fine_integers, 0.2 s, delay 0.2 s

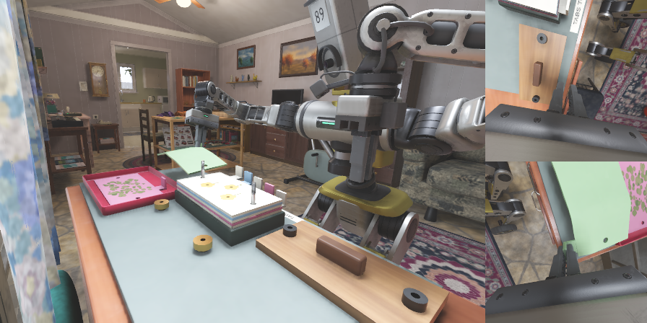R 341 -374 93, 26 23 -94, 96 -6 26, 4. L 355 212 144, 0 0 -100, -100 -1 0, 12. Base. Camera 745 400 255, -59 -77 -24, -79 61 2
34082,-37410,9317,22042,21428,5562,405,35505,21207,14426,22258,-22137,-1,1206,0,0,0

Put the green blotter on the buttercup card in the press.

35006,-31340,14634,22047,21470,5513,7,35509,21227,14340,22249,-22116,-35,1206,-5,-4,1
